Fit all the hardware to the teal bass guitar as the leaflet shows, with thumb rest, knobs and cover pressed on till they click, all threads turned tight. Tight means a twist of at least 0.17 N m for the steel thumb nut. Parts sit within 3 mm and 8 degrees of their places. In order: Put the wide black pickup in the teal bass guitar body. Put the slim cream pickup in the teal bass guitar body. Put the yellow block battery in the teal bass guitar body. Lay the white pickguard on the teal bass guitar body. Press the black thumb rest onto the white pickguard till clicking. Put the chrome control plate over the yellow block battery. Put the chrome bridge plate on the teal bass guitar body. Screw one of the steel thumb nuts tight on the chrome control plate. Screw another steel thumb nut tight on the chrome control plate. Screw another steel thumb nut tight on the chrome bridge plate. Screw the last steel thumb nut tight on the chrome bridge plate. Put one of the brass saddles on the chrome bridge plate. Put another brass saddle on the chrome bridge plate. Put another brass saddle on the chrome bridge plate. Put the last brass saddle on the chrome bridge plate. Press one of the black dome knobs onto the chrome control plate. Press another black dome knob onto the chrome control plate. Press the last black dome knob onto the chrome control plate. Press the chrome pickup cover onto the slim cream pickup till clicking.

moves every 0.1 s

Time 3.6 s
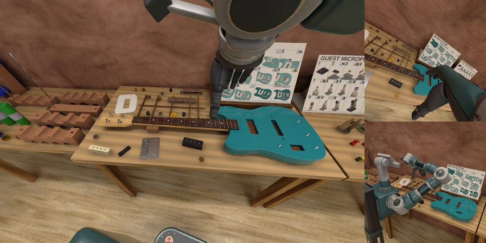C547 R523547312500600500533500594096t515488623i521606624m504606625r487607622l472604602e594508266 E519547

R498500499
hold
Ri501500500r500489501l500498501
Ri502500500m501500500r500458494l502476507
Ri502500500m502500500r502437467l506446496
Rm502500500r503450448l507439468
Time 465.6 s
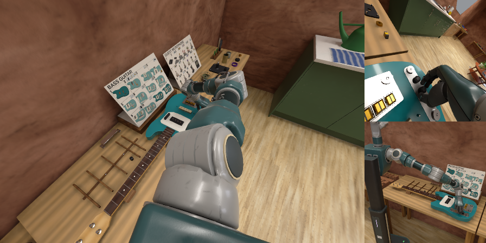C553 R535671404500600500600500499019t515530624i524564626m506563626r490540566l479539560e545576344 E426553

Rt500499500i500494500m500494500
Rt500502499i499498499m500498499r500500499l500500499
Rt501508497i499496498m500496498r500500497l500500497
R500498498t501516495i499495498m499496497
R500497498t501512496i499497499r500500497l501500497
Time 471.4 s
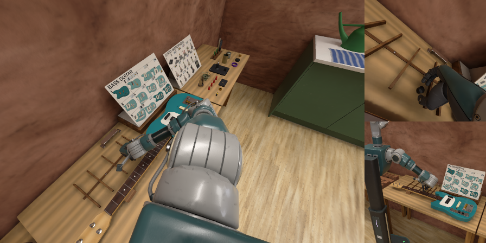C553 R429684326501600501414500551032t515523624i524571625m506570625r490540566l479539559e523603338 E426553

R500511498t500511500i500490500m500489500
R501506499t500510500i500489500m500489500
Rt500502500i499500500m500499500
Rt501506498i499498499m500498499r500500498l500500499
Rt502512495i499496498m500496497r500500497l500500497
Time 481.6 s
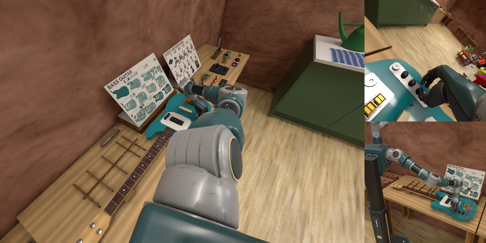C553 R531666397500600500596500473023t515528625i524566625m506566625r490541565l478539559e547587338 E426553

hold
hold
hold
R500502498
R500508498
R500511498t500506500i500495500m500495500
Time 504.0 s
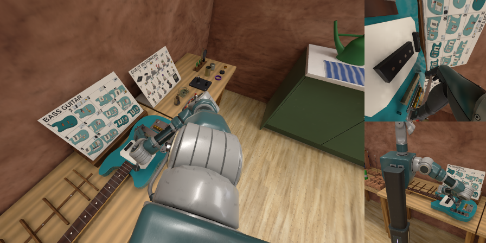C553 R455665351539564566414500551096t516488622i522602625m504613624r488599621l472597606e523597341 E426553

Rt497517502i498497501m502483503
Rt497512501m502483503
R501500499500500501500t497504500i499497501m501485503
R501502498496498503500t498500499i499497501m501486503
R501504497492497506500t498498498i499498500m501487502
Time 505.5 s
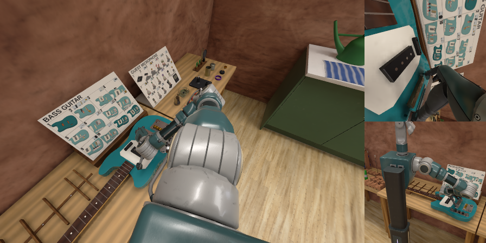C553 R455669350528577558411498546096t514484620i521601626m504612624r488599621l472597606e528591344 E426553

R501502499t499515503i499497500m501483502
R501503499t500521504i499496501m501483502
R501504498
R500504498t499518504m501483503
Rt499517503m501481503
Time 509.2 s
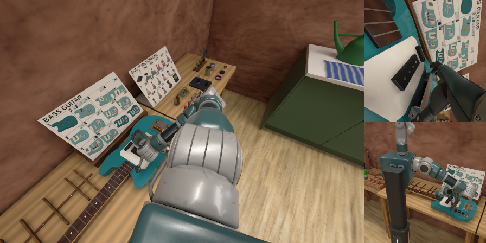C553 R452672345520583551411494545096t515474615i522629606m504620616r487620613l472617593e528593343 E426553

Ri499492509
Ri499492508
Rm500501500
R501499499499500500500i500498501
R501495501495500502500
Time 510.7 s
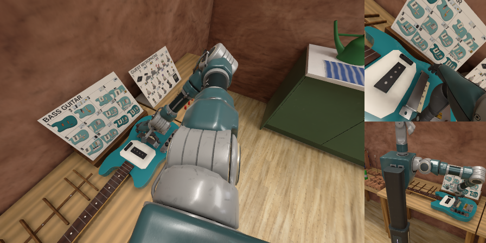C553 R454666349499600500413500549096t515474615i521620615m504621616r487621613l472616593e531559352 E426553

hold
hold
R496500499501503500500
R492502499500505500500
R494507498500503499500
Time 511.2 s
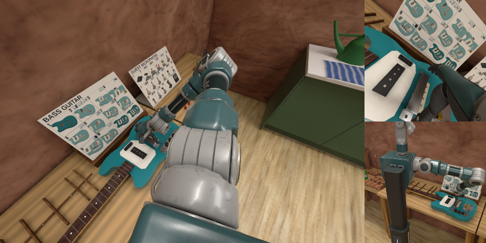C553 R452667349500600501414500552096t515474615i521620615m504621616r487621613l472616593e531563352 E426553

R498511498t500503502i500497502m500497502r500498502l500497503
R501512499t500509505i500492506m500492506r500492506l500492507
R501509499t500512507i500488508m500488508r500488508l500489508
Ri500489506m500489506r500491505l500495503
R501501499t500501501i500493503m500494503r500493503l500496503
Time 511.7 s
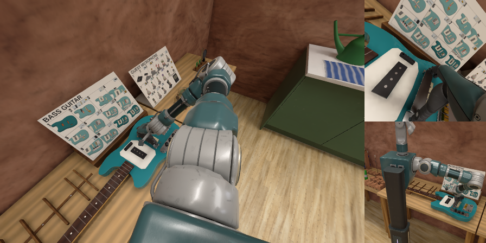C553 R451672349501600500415500553096t515480620i521613621m504612623r487611620l472607600e532569351 E426553

Rt500499498m500500499r500494501l500497503
Rt500508501i500492503m500499499
Rt501518505i500489504m500497500
Rt501519505i500488504m500494501
R500499499t500517505i499483506m500491503r500498500l500499501
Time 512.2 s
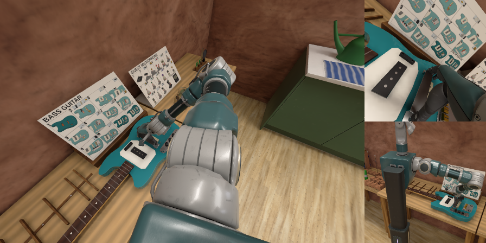C553 R451672349500600501415500553096t516483620i521612622m504610623r488604621l472603603e532569351 E426553

R500493499t499517504i499481506m500490503r500497500l500498501
R501487499m500489502
R504484503
R508485506500499500500
R511490510500498500500
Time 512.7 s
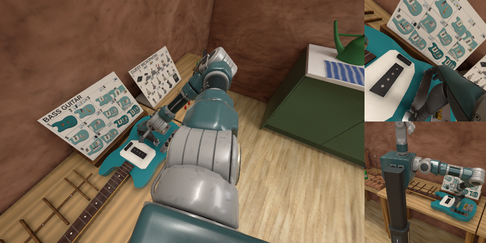C553 R453666351501600501415500553096t516483620i521612622m504610624r488601621l472600604e531560352 E426553

R512496510500498500500
R509499506
hold
hold
hold
hold
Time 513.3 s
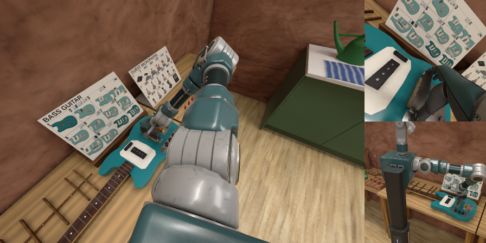C553 R456665353501600500414500551096t516483620i521612622m504610624r488601621l472601604e530555353 E426553

R499501499501499500500t498517504i500482506m501490502
R499504499502499499500
R499509498
R500512498501500500500
R500512498
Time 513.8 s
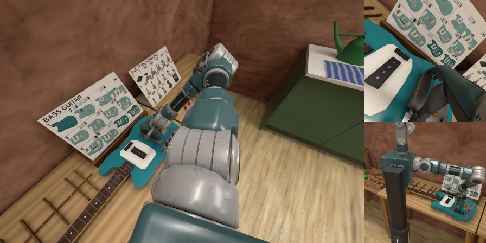C553 R456669353502600502414500550096t515481620i522611622m505609625r488601621l472601604e531560352 E426553

R501510499
R501506499
Rt500519504i499484505m500492501
hold
hold
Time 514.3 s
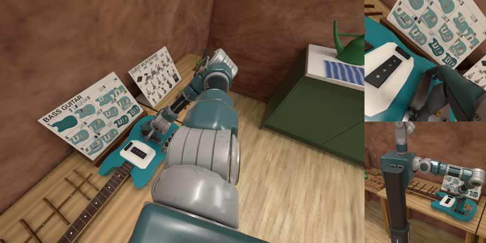C553 R455671354501600503414500550096t515482620i522611622m504609625r488601621l472601604e532563352 E426553

R501501499t500526504i499479506m500490501
R501500499t500528504i499478506m500489501
R500503499t500529504
R500506499t500530504i499477506m500488501
R501509499
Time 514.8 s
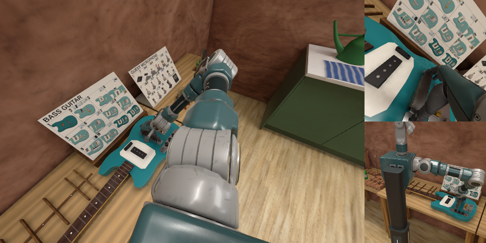C553 R455671354501600503413500550096t515482620i521611622m504609625r488601621l472601604e531564352 E426553

R501512499t500531505i499476507
R501514499
R501515499
R501515499
Rt501530505
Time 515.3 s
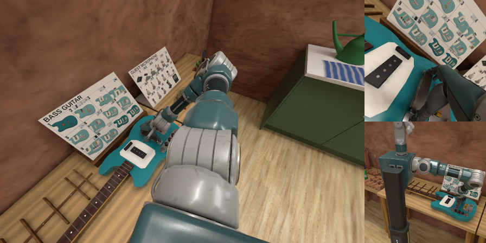C553 R454672355501600503413499550096t514481620i521611622m504608624r488601621l472601604e531565353 E426553

Rt501529505m500490502
Rt501528504i500478506
Rt501525504i500479506m500491501
R501510499t501523504i500480506
R501506499t501520504i500481506m500491501
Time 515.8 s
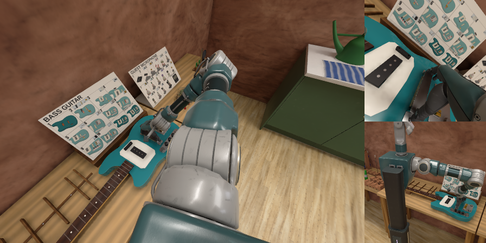C553 R455671355501600502413500550096t515482621i521612622m504609624r488601621l472601604e531564353 E426553

R500503499t501518503i500482506m500491501
R500500499t500516503i500483506m500492501
R500499499t500514502i500484505
R499498499
R499497499t499517503i499481506m500490501
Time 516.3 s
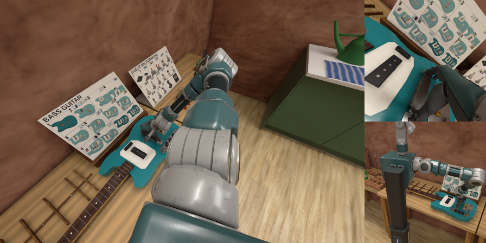C553 R456671354501600502413500550096t516482621i522612622m504610624r488601621l472601604e532563352 E426553

Rt499525504i499477507m500488502
Rt500533505i499474507m500487502
Rt500536505i499474507
Rt500527505i499481506m500490501
R500499499t500509502i500494502m500497500
R500500499t500499500i500501500m500501500r500501500
Rt500499499i500501499m500501499r500502500l500502499
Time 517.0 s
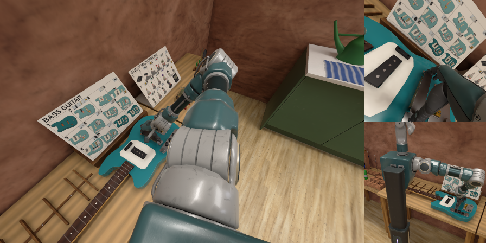C553 R455671354501600503413499550096t515481620i521611622m504609624r488602621l472601604e532563352 E426553

R501499499t500498499i500502499m500502499r500503500l500503498
R501492498t500499498i500503498m500503498r500503500l500503498
R502481498t500497498i500509495m500507496r500507499l500507496
R501467498t498496497i500512493m500507496r500512495l500509494
R500456496t500500499i500507496m500502498l500506496
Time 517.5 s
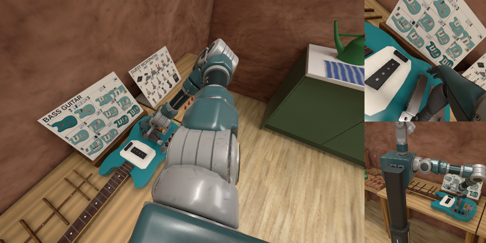C553 R456663353501600503414500550096t515476617i521615620m504616621r487610620l472609599e530554353 E426553

R495447489t500497497i500507494m500505495r500511493l500508493e490444499
R490444481t501491493i500509492m500510492r500511491l498512489
R484452472i500509491m500510492
R481465465i500505495r500507495
R482481468i500502498l499504496
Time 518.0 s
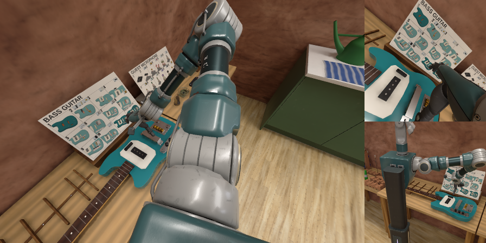C553 R449639342502600503414500550096t515467609i521626611m504626612r487626609l471620590e525533352 E426553

R487493476r500502499e497514503
R494499487
R498500495
hold
hold
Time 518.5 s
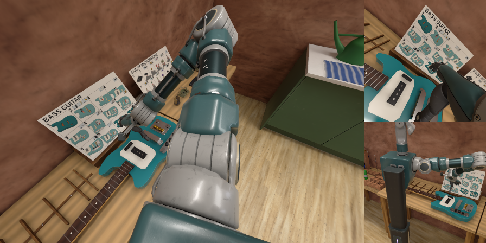C553 R446637336502600503413500550096t515467609i521626610m504627611r487628608l470622587e525537353 E426553

hold
hold
hold
R500500498
hold
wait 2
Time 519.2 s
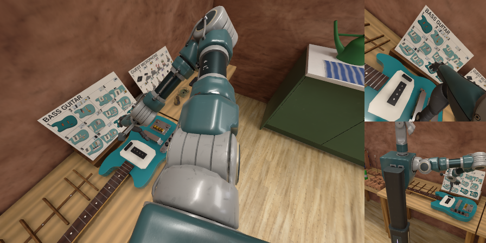C553 R446637336502600502413500550096t515467609i521626610m504627611r487628608l470622587e525538353 E426553

hold
hold
hold
hold
hold
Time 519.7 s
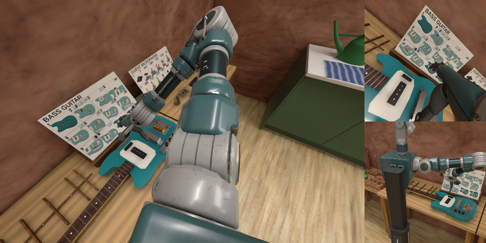C553 R446637336502600502413500550096t515467609i521626610m504627611r487628608l470622587e525538353 E426553

done
